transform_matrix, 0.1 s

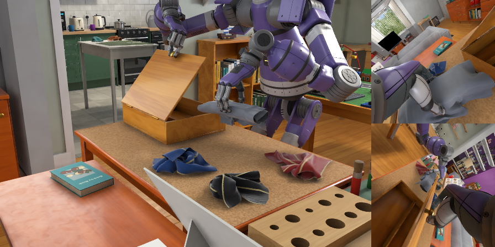R 436 -113 1074, 34 0 -94, 0 100 0, 8, tips 17 31 124, 17 62 125, 7 45 63, -10 43 55. L 442 231 938, 0 0 -100, -100 3 0, 60, tips 17 2 124, 21 -74 125, 4 -72 126, -13 -70 122. Base. Camera 1199 1093 1239, -54 -79 -30, -83 56 -1
right matrix: -0.941 -0.005 0.339 0.436 -0.005 1.000 0.000 -0.113 -0.339 -0.001 -0.941 1.074; gripper: 0.008; thumb: 0.017 0.031 0.124; index: 0.017 0.062 0.125; middle: 0.007 0.045 0.063; ring: -0.010 0.043 0.055
left matrix: -0.034 -0.999 0.000 0.442 -0.999 0.034 0.003 0.231 -0.003 0.000 -1.000 0.938; gripper: 0.060; thumb: 0.017 0.002 0.124; index: 0.021 -0.074 0.125; middle: 0.004 -0.072 0.126; ring: -0.013 -0.070 0.122
base: 0.000 0.000 0.000

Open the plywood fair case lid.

right matrix: -0.939 -0.002 0.343 0.449 -0.003 1.000 -0.001 -0.113 -0.343 -0.002 -0.939 1.083; gripper: 0.000; thumb: 0.021 0.057 0.114; index: 0.020 0.035 0.113; ring: -0.010 0.042 0.056
left matrix: -0.034 -0.999 -0.002 0.442 -0.999 0.034 0.003 0.231 -0.003 0.003 -1.000 0.939; gripper: 0.045; thumb: 0.016 -0.022 0.124; index: 0.021 -0.062 0.123; middle: 0.004 -0.065 0.124; ring: -0.013 -0.066 0.121
